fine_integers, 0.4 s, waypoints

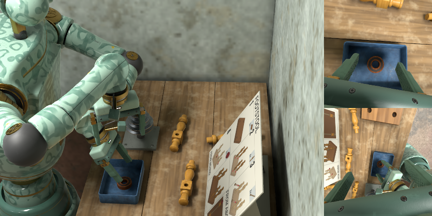R 408 -237 1070, 0 0 -100, -93 -36 0, 110. L 376 -123 835, 48 -10 -87, -19 -98 1, 80. Base. Camera 659 -1313 1992, -10 79 -61, 100 8 -5
40812,-23749,106964,25858,-17815,30,10963,37646,-12340,83459,29701,-2805,7838,8007,0,0,0

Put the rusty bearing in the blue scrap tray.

40816,-23743,106969,25856,-17814,31,11000,37683,-12370,88516,29730,-2813,7849,8007,-7,1,2
